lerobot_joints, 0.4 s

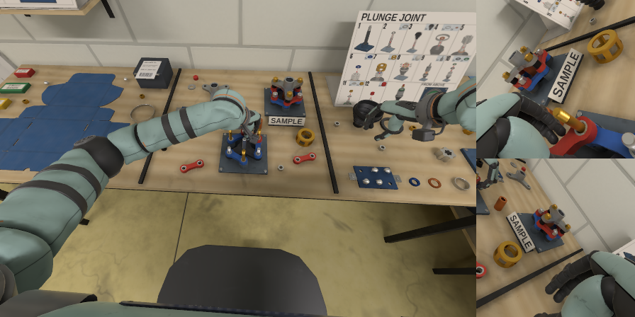R joints 64 99 -64 123 88 -48 44, 466 -320 162, 0 0 -100, 94 34 0, 24, tips 13 21 105, 18 58 106, 3 58 105. L joints 62 29 -56 96 60 -83 66, 525 -13 59, 0 -1 -100, -86 50 -1, 23, tips 13 -21 105, 18 -57 106, 4 -57 105. Torso joints 232. Base. Camera 139 3 541, 52 4 -86, 6 -100 -1
{"right_j1.pos": 64.1, "right_j2.pos": 98.6, "right_j3.pos": -64.2, "right_j4.pos": 122.9, "right_j5.pos": 88.4, "right_j6.pos": -48.2, "right_j7.pos": 44.1, "right_grip.pos": 30, "right_thumb_x.pos": 13.0, "right_thumb_y.pos": 20.8, "right_thumb_z.pos": 104.7, "right_index_x.pos": 17.8, "right_index_y.pos": 57.7, "right_index_z.pos": 105.9, "right_middle_x.pos": 3.3, "right_middle_y.pos": 57.9, "right_middle_z.pos": 105.3, "left_j1.pos": 61.9, "left_j2.pos": 28.6, "left_j3.pos": -56.1, "left_j4.pos": 96.3, "left_j5.pos": 60.0, "left_j6.pos": -82.9, "left_j7.pos": 66.4, "left_grip.pos": 29, "left_thumb_x.pos": 12.6, "left_thumb_y.pos": -21.2, "left_thumb_z.pos": 104.7, "left_index_x.pos": 17.6, "left_index_y.pos": -57.2, "left_index_z.pos": 105.5, "left_middle_x.pos": 3.9, "left_middle_y.pos": -57.2, "left_middle_z.pos": 105.2, "t1.pos": 232.4, "forward.pos": 0.0, "left.pos": 0.0, "turn_left.pos": 0.0}

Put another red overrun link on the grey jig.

{"right_j1.pos": 67.5, "right_j2.pos": 86.8, "right_j3.pos": -63.6, "right_j4.pos": 127.9, "right_j5.pos": 79.4, "right_j6.pos": -61.0, "right_j7.pos": 64.5, "right_grip.pos": 32, "right_thumb_x.pos": 13.1, "right_thumb_y.pos": 20.0, "right_thumb_z.pos": 104.7, "right_index_x.pos": 17.8, "right_index_y.pos": 58.7, "right_index_z.pos": 105.9, "right_middle_x.pos": 3.3, "right_middle_y.pos": 58.9, "right_middle_z.pos": 105.3, "left_j1.pos": 63.9, "left_j2.pos": 36.6, "left_j3.pos": -51.7, "left_j4.pos": 106.0, "left_j5.pos": 69.5, "left_j6.pos": -90.7, "left_j7.pos": 70.7, "left_grip.pos": 29, "left_thumb_x.pos": 12.9, "left_thumb_y.pos": -21.4, "left_thumb_z.pos": 104.7, "left_index_x.pos": 17.6, "left_index_y.pos": -57.3, "left_index_z.pos": 105.5, "left_middle_x.pos": 3.9, "left_middle_y.pos": -57.6, "left_middle_z.pos": 105.1, "t1.pos": 232.4, "forward.pos": 0.1, "left.pos": -0.1, "turn_left.pos": 0.0}
